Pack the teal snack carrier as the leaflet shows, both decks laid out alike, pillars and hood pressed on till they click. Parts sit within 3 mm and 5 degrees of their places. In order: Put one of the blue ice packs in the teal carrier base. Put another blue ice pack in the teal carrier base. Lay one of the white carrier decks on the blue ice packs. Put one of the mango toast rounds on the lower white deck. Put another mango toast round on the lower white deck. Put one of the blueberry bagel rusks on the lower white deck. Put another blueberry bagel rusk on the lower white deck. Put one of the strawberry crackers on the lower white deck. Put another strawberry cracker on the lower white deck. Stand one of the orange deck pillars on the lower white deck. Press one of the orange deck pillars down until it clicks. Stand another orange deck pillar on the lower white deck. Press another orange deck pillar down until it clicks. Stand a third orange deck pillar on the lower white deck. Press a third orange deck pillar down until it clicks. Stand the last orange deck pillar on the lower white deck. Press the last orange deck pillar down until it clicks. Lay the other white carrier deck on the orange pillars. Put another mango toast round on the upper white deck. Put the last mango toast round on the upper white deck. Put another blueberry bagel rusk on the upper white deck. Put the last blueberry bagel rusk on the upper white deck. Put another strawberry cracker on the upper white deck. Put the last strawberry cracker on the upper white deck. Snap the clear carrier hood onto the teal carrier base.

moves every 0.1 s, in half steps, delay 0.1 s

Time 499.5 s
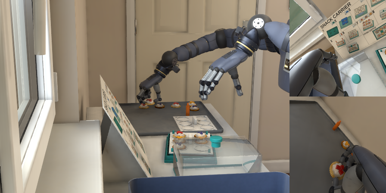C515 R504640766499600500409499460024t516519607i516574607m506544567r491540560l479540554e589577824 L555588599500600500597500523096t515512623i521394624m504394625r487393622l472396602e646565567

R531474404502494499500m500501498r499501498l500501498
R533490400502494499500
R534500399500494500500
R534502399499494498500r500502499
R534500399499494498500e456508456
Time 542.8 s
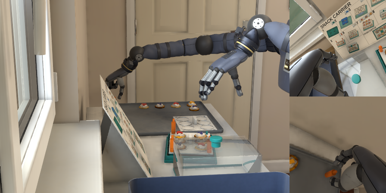C515 R463641786500600500401499512028t515525625i524568625m506568625r490540566l479539559e566584797 L555588599500600500597500523096t515512623i521394624m504394625r487393622l472396602e646565567

R500520500i500496500m500495500
R500508500t500505500i500495500m500495500
Rt500501500i500499500m500499500
Rt501511497i499494499m500495498r500500499l500500499
Rt500503500i500498500m500498500r500500501l501500500
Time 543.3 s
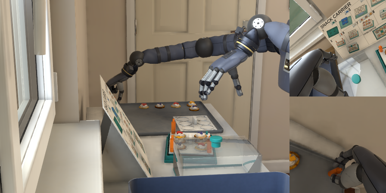C515 R463645787499600500401499512014t515532625i524561625m506561625r490540566l479539559e566585796 L555588599500600500597500523096t515512623i521394624m504394625r487393622l472396602e646565567

Rt501511497i499495499m500495498r500500499l500500499
R500500500t502520492i498491496m499490495r500500497l500500497
R500498500t502521491i498491496m499490495l501500497
R502478499t501516494i499492497m500492497r500500497
R505454496500496500500t501516494i499491497m500491496r500500497l501501498
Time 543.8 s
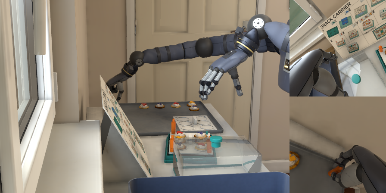C515 R463645787499600501401499512007t516537623i523559625m505560624r490540563l479539557e566585796 L555588599500600500597500523096t515512623i521394624m504394625r487393622l472396602e646565567

R520440477500490500500t501517494i499490497m500490496l500500498
R540440452500484500500t500516494r500500497l500500498
R556458436500482500500t500515494i498492497m500491496r500500497l500500498
R564478424499482498500t500513495i498494498m500492497l500501498e526486539
R567494418500482497500t500512496i499495498m500494498r500501498l500501498
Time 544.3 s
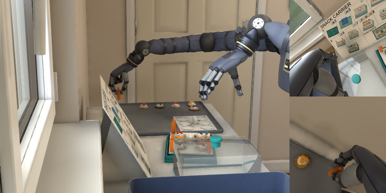C515 R473631775499600501400499500007t516537624i523558625m506559625r491540559l479540553e573579808 L555588599500600500597500523096t515512623i521394624m504394625r487393622l472396602e646565567

R568500417500480497500t499511496
R570504419499480498500t499510497r499501499l500501499
R570502419499482498500i499496499r499501499
R570502419499482498500t500509497l500501499
R567502418499480498500m500494498r500502499e501498502
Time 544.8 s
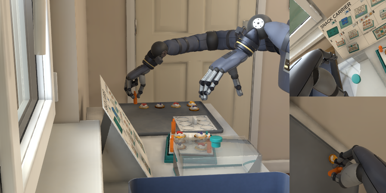C515 R492631753499600501402499482008t515536624i524558625m506559625r490541557l478541551e576580812 L555588599500600500597500523096t515512623i521394624m504394625r487393622l472396602e646565567

R567504418499480498500t499508498m500495498e497498497
R568502417499480498500i499497499
R568502420499482498500t499507498
R568500420500482500500t499506498i500498499m500496498
R567502418502480499500t499505498i500499499m500497498
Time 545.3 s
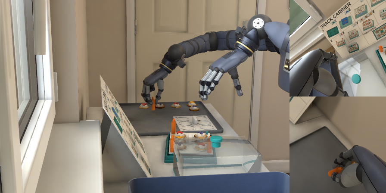C515 R509631733499600500406500467008t515536624i523558625m506559625r490543556l478542551e575580811 L555588599500600500597500523096t515512623i521394624m504394625r487393622l472396602e646565567

R567502418500480497500t499504499m500497499r500500501l500500501e478506471
R568502420499482498500t500506499e477500470
R568500420500482500500t500510497i499496499m500494498e476506466
R567500418500480500500t500508497i499497499m500495498e473512457
R567502418499480498500t500507498r500500499e472512450
